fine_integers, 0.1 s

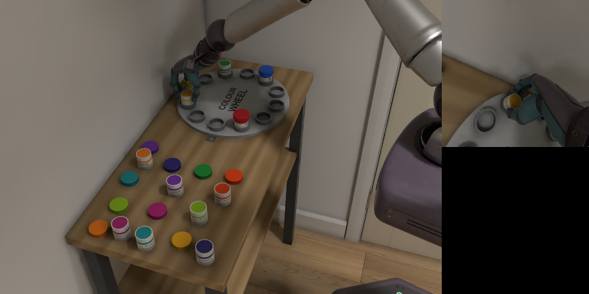R 742 -77 45, 0 0 -100, 100 0 0, 30, tips 16 24 124, 24 69 126, 7 69 125, -10 42 56, -22 42 51. Base. Camera 11 785 848, 44 -60 -66, -83 -56 -4
74207,-7703,4508,-22214,-22206,8,2959,1604,2434,12437,2403,6886,12571,650,6900,12494,-1018,4248,5623,-2170,4165,5123,0,0,0

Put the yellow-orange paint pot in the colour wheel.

74205,-7717,4488,-22217,-22204,7,3172,1504,2234,12437,2403,7086,12571,650,7100,12494,-1018,4145,5622,-2101,4084,5184,-4,-8,0
